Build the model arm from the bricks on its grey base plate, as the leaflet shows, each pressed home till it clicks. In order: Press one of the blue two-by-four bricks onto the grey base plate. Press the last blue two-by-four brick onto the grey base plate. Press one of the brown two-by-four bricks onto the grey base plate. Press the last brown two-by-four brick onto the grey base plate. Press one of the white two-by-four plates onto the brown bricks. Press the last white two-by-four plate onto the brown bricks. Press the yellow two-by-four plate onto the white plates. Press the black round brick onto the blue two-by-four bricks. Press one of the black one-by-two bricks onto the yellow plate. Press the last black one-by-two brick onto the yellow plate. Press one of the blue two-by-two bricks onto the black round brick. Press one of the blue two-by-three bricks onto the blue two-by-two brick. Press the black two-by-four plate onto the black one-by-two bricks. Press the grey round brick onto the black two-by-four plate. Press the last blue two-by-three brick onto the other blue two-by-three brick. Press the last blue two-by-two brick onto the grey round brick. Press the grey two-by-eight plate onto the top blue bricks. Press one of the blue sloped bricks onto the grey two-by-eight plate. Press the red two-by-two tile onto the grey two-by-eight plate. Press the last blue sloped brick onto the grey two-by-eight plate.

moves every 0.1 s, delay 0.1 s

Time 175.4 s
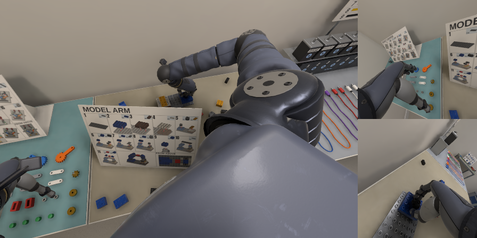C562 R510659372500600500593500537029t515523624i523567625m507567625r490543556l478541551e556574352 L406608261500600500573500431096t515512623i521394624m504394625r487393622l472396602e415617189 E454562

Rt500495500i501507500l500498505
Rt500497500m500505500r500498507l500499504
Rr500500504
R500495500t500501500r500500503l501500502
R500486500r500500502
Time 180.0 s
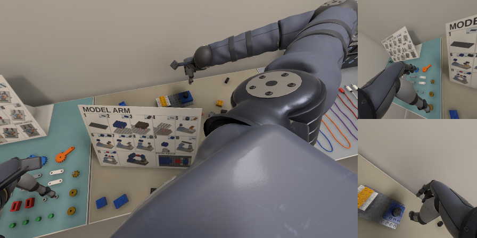C562 R513635378500600500471500596029t515517624i515577626m506544574r490540566l478540559e589550339 L406608261500600500573500431096t515512623i521394624m504394625r487393622l472396602e415617189 E454562

R514504491500482501500
R515504490500482501500
R516505489500482500500
R517505489500482500500e512490486
R517505489500482500500
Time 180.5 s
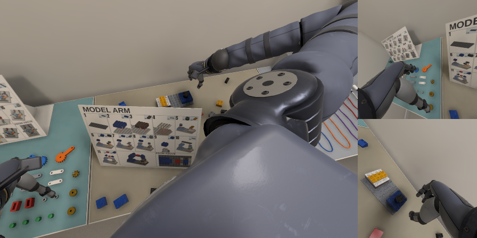C562 R521637372500600500440500580029t515517624i515577626m506544574r490540566l478540559e597543332 L406608261500600500573500431096t515512623i521394624m504394625r487393622l472396602e415617189 E454562

R518506488500482500500
R520507487499482500500
R522507487499482500500
R523507486500482500500
R525508485500482500500
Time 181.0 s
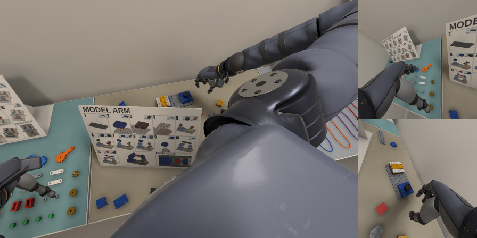C562 R532641365500600500416500555029t515517624i515577626m506544574r490540566l478540559e599535327 L406608261500600500573500431096t515512623i521394624m504394625r487393622l472396602e415617189 E454562

R529510483500482500500
R534512481500482500500
R539514478499482500500
R540517477499484500500
R535520480500487500500
